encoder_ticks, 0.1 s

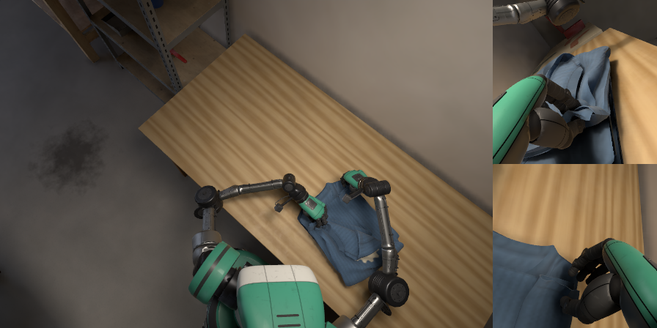R joints 100 21 -69 68 79 -83 -14, 643 -54 900, -7 -24 -97, 54 81 -24, 31, tips 15 24 124, 21 70 125, 4 70 125, -12 70 121, -28 72 109. L joints 65 40 -50 105 110 -63 -46, 457 -16 860, -12 -43 -89, 4 90 -44, 2, tips 17 -43 123, 23 -59 126, 5 -60 126, -13 -54 122, -28 -54 109. Torso joints 141. Base. Camera 178 140 2077, 26 17 -95, 56 -83 0
3184,2288,1268,2824,2947,1107,1893,31,15,24,124,21,70,125,4,70,125,-12,70,121,-28,72,109,2785,2499,1474,3247,3300,1327,1526,2,17,-43,123,23,-59,126,5,-60,126,-13,-54,122,-28,-54,109,141,0,0,2048

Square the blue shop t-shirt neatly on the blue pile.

3183,2333,1305,2879,2956,1120,1933,35,15,23,124,21,72,125,4,72,125,-12,73,121,-28,74,109,2786,2498,1470,3245,3295,1326,1528,0,21,-81,98,19,-32,113,5,-45,119,-13,-52,121,-28,-54,109,141,0,0,2048
